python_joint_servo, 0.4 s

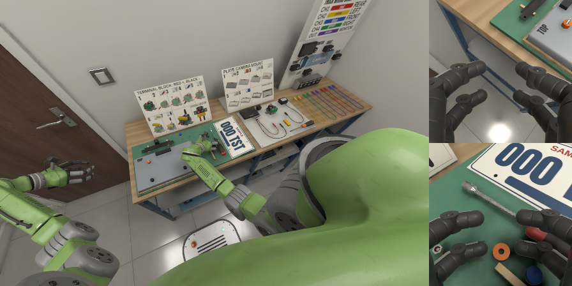R joints -21 -3 28 65 -30 -88 -165, 592 -215 43, 54 -64 -54, -77 -64 0, 30, tips 18 -23 131, 18 23 131, -18 22 131, -18 -22 131. L joints 41 28 18 60 92 -127 55, 592 410 149, 45 -54 -71, -77 -64 0, 30, tips 18 23 147, 18 -23 147, -18 -23 147, -18 23 147. Torso joints 798. Base. Camera 100 -26 773, 52 -22 -82, -39 -92 0
right.servo_j([-0.364, -0.049, 0.488, 1.127, -0.522, -1.535, -2.872])
right.gripper.move(0.030)
right.move_thumb(0.018, -0.023, 0.131)
right.move_index(0.018, 0.023, 0.131)
right.move_middle(-0.018, 0.022, 0.131)
right.move_ring(-0.018, -0.022, 0.131)
left.servo_j([0.720, 0.484, 0.308, 1.048, 1.597, -2.223, 0.964])
left.gripper.move(0.030)
left.move_thumb(0.018, 0.023, 0.147)
left.move_index(0.018, -0.023, 0.147)
left.move_middle(-0.018, -0.023, 0.147)
left.move_ring(-0.018, 0.023, 0.147)
torso.move(0.798)
base.move(0.000, 0.000, 0.000)

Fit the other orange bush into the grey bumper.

right.servo_j([-0.362, -0.046, 0.465, 1.107, -0.550, -1.482, -2.871])
right.move_index(0.018, 0.022, 0.131)
